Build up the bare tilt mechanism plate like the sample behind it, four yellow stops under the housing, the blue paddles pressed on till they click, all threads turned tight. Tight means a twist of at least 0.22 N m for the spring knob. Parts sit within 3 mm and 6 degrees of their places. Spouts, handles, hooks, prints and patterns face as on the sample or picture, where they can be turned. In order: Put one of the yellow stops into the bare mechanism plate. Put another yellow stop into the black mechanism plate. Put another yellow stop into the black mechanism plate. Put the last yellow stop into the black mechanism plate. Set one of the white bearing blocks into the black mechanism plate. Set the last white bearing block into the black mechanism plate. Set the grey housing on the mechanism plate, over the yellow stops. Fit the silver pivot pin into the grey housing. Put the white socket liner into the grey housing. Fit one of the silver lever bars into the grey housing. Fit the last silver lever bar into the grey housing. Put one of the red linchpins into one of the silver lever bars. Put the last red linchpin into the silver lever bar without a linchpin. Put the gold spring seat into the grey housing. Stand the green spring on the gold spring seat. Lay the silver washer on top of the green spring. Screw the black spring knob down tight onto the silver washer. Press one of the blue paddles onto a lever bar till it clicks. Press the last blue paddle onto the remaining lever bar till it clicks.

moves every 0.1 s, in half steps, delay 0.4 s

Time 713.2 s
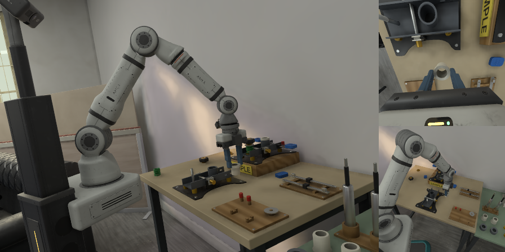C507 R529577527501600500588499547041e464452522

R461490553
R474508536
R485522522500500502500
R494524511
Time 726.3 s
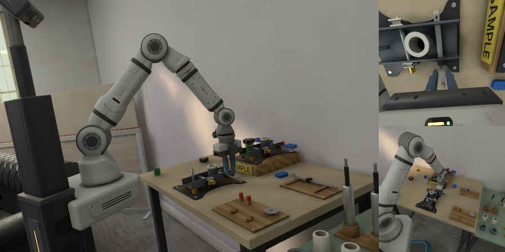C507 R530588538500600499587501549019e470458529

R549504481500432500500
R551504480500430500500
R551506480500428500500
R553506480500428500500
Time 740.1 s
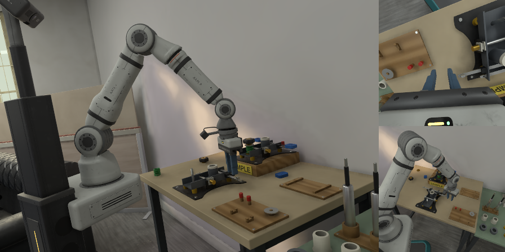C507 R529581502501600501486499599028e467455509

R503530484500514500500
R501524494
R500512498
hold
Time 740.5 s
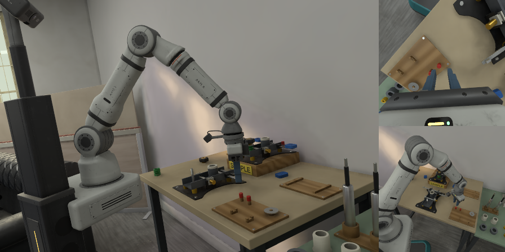C507 R531584490501600501520499598028e470458503

hold
R500506502
R499514504
R499524504
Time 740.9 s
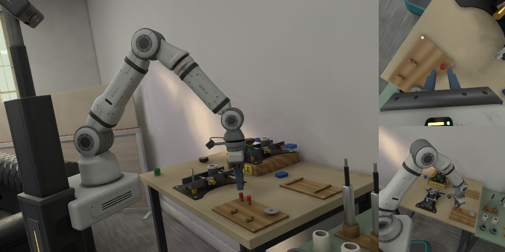C507 R532588489501600500524499597028e472460502

R502528502
R502524500
R500516500500500500472
hold
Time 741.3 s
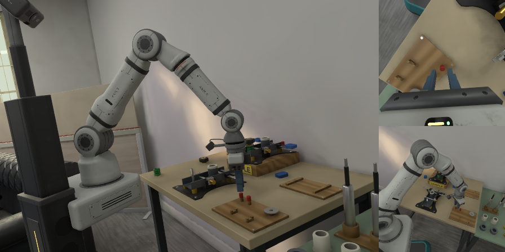C507 R532591489501600500524499597028e473461502

R500502500
hold
hold
hold
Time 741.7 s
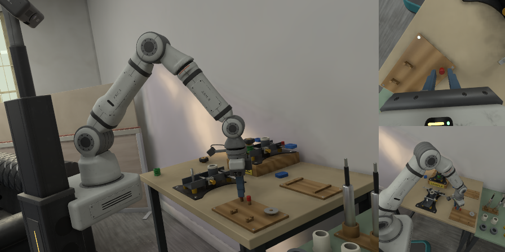C507 R532595489501600500524499597024e475463502

R500498500
R500490500
R500478500
R499464504
R498456510500504500500
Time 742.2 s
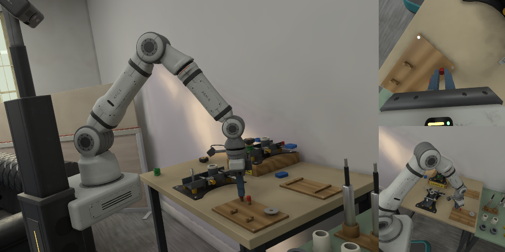C507 R532595489501600500524499597012e475463502

R499458526500512500500
R501466547500520500500
R501478574500530500500
R503486596500540500500
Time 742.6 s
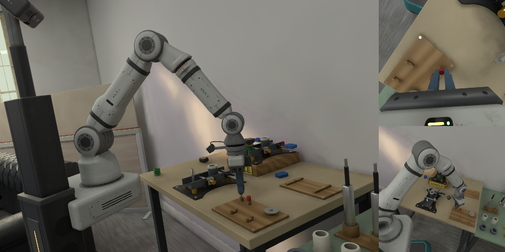C507 R532589490501600500524499597012e471460503

R504488613500548500500
R502488621500552500500
R501488625502552500500
R500490620502550500500
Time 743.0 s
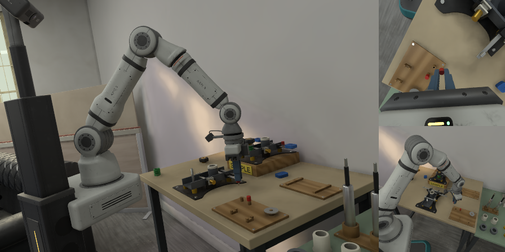C507 R532583502501600500541500591012e469456511

R501492606502546500500
R502496590500540500500
R503508564500528500500
R500522541502518500500
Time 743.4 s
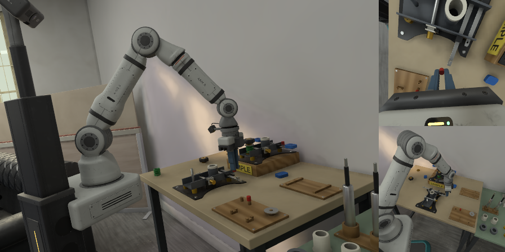C507 R532581524501600500568500574012e468455521

R500526520502510498500
R500522508
R500514502
hold
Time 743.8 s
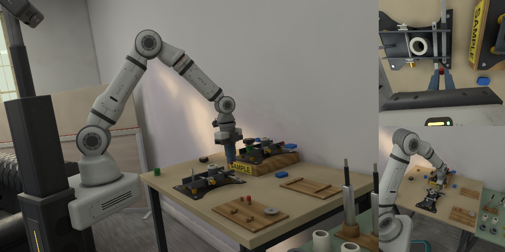C507 R532581544500600500586500551012e469457531

R500500500
hold
hold
R500506500
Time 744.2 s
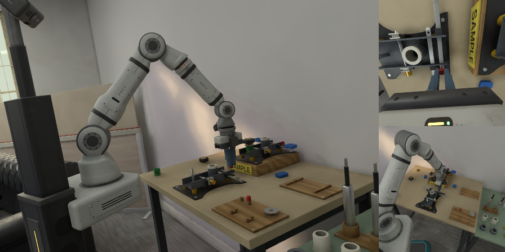C507 R533585546501600501588499548012e470458532

R502512498
R502516498
R500516498
R498518500
R500522500
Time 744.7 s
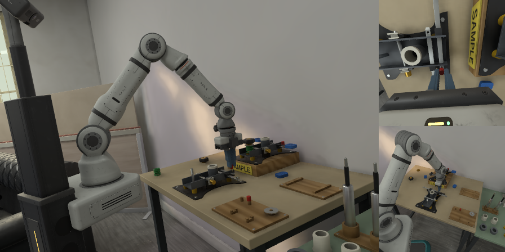C507 R533586546501600501588499548012e471459532

R500524500
R500522500
hold
hold
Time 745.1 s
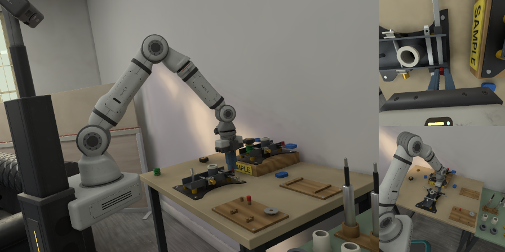C507 R533590546501600501588498548012e473461533

R500506500
R500502500
R500500500
R500500500498500500510
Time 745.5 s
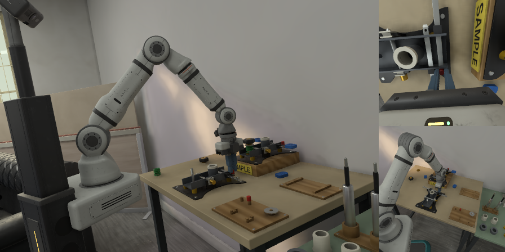C507 R533591546501600501588498548012e474462533

R500500500500500500508
hold
hold
R500498500
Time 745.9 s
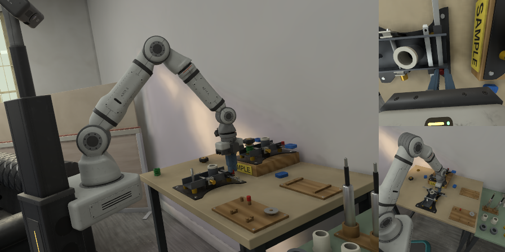C507 R533591546501600500588499548012e474461533

R500490500
R500480498500500500508
R500474488500494500500
R501476476500486500500
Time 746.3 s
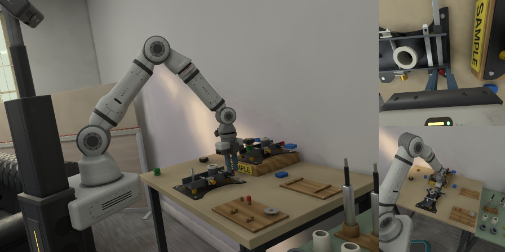C507 R533591546501600500588499548020e474461533

R501486453500474500500
R504494431500462500500
R504498407500448500500
R506498391500436500500
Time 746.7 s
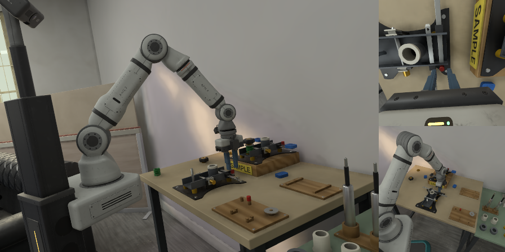C507 R533587544501600500586499551028e472460532

R506498381498430500500
R508498377498428500500
R507498377498428500500
R507498377500428500500
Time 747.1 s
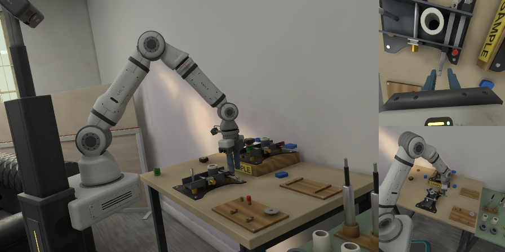C507 R534586528501600501566499575028e471458525

R507498387500434500500
R506500401498442500500
R505504425498454502500
R502508447498468502500
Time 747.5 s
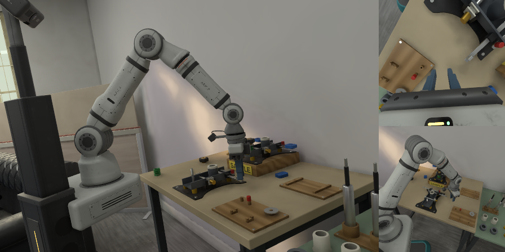C507 R535585499501600501514499599028e472459508

R502512470498482500500
R500514488498492500500
R500510498
hold
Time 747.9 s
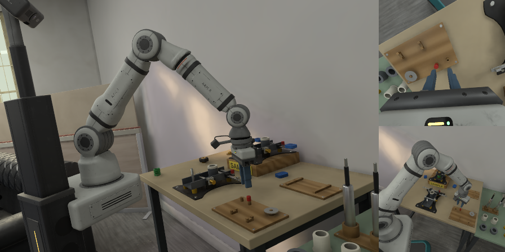C507 R537586482501600501480500598028e473462500

hold
hold
R500506500
R500514500
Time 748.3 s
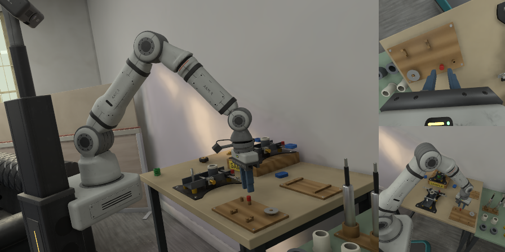C507 R537588481501600500477500597028e474463499

R500524500
R500528500
R500524500
R502516500500500500472
R500508500
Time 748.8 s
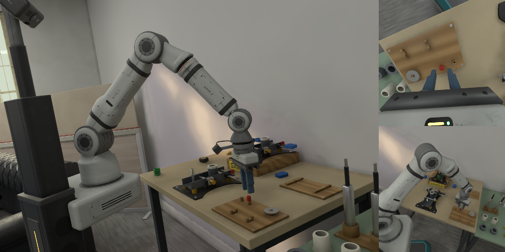C507 R537590481501600500477501597028e475464498

hold
hold
hold
hold
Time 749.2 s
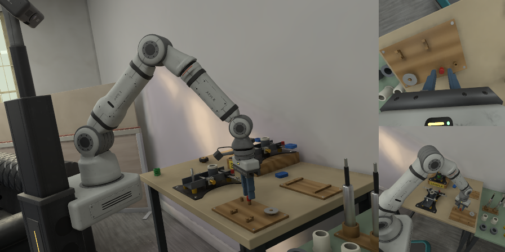C507 R537594481501600500477501597025e477466498

R500498500
R500490500
R500476500
R500460502500498498500
R498450508500496498500
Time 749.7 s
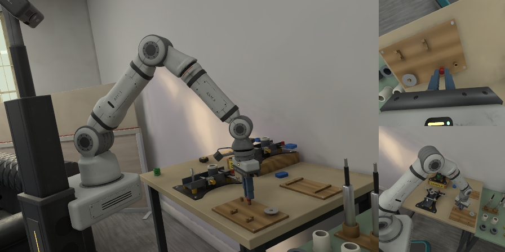C507 R537594481501600500477501597012e477466498

R494446521500486500500
R490448541500474502500
R483460564500460502500
R477474585500448500500
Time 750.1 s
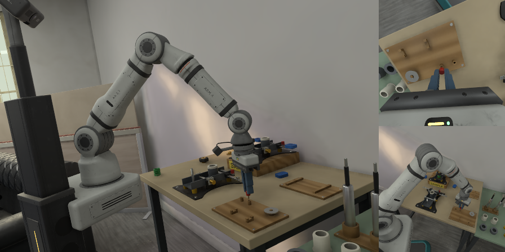C507 R537587481502600500476501597012e473462499

R473484603502436500500
R471486614502428500500
R470486618500426500500
R468486618500426500500
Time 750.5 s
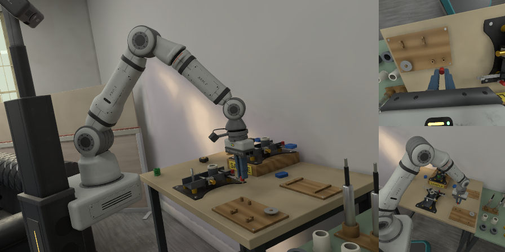C507 R533579494501600499450501587012e467455506

R468486618502426502500
R470484616502426502500
R470484616502428500500
R468486618502428500500
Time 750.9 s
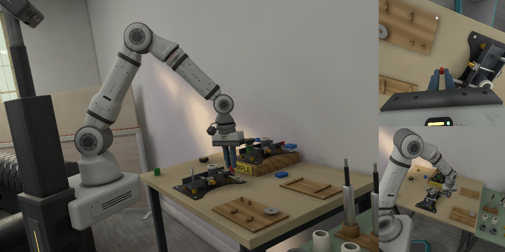C507 R527576518502600500413502550012e461451518

R469490612500430500500
R475496605500434500500
R479512585502446500500
R483532566502458500500
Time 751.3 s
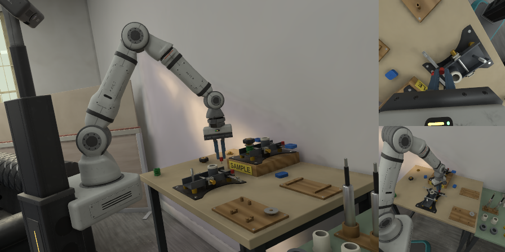C507 R521573540501600500400501505012e457448526

R489548543502474500500
R495554525500484500500
R498544510
R499530504
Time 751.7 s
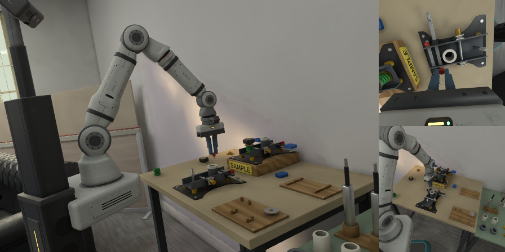C507 R515575562501600500409501459012e456449538

R500514500
hold
hold
hold
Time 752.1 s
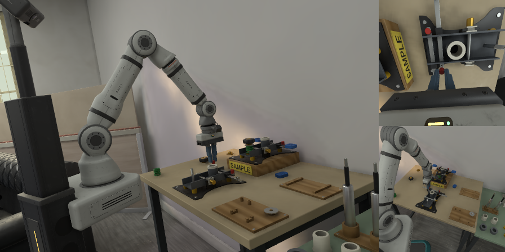C507 R514584565501600500412501452012e461453542

R500506498502500500500
R500514498502500498500
R500518498
R500518500
R498518500
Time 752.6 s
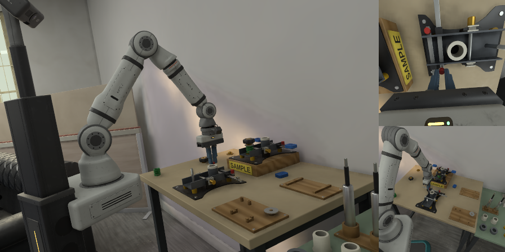C507 R515585565501600501412501452012e461454542

R500520500
R500524500
R500522500
R500514498
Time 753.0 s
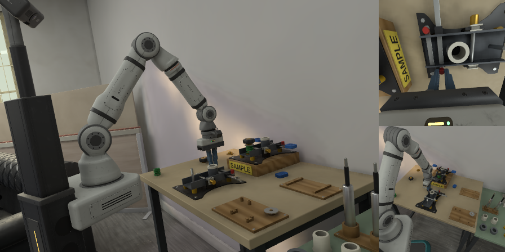C507 R515589565502600501412502452012e463455542

hold
hold
R500506498
R498502500
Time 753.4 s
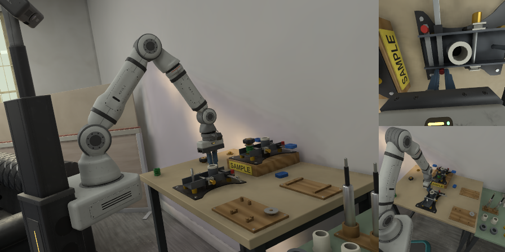C507 R515591565502600501412502452012e465457543

hold
R498500500500500500510
R498500500500500502508
hold
R500502500500500500500
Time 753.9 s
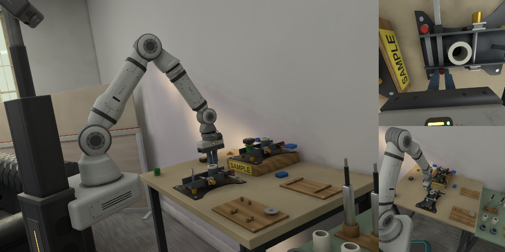C507 R515591565502600501412502452012e464457543

R500498500
R500488500
R500476500
R503462507500502500500
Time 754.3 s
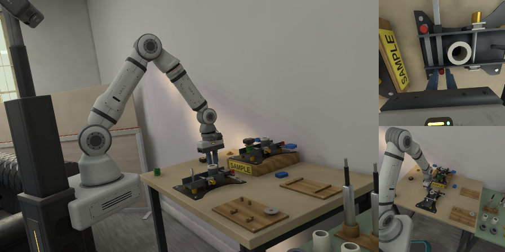C507 R514591565501600501412501452020e465457543

R505452517500506500518
R511456539500516500500
R514470560500524500500
R521490586500534500500
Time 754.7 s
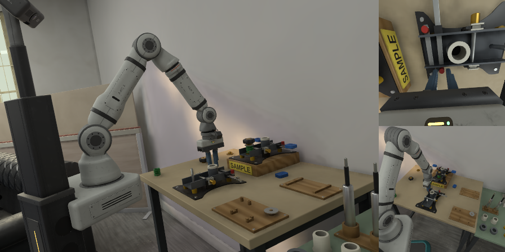C507 R514588565501600501412502452020e462454542

R526506605500542500500
R530514616500548502500
R531514620500550500500
R532512623500550500500
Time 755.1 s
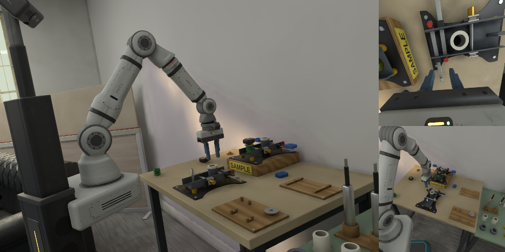C507 R517580575502600501407502464038e460454547

R532512625502550500500
R532512625502550500500
R530512624502550500500
R530512622500550498500
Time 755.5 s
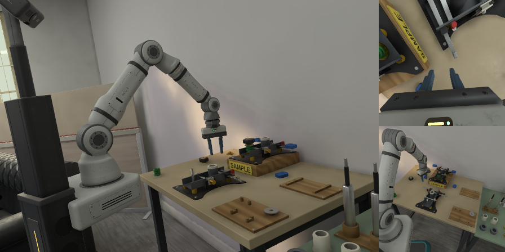C507 R523582599501600500400501498038e465465561

R530514622500550498500
R530512616502546500500
R528512604502542500500
R523512580502534500500
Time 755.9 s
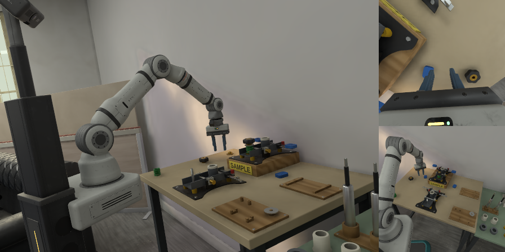C507 R529585626500600501406500534038e469481575

R514514560502524498500
R509514535502514498500
R505516515
hold
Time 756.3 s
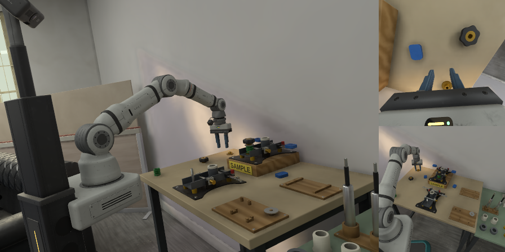C507 R535587649500600500422500562038e473503586

R500504500500500500500
hold
hold
hold
